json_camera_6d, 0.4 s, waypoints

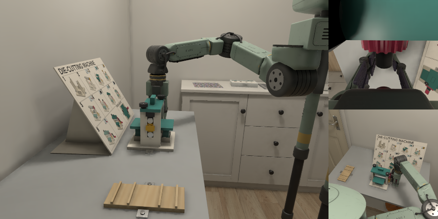R -27 32 934, -1 96 28, -100 -4 8, 40. Base. Camera 1118, 2 -96 -28
{"arm": {"position": [-0.027, 0.032, 0.934], "rotation": [-0.084, 0.277, -0.957, -0.996, -0.036, 0.077], "gripper": 0.040}, "base": [0.000, 0.000, 0.000]}

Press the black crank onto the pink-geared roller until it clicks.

{"arm": {"position": [-0.025, 0.006, 0.948], "rotation": [-0.081, 0.276, -0.958, -0.997, -0.038, 0.074], "gripper": 0.040}, "base": [0.000, 0.000, 0.000]}
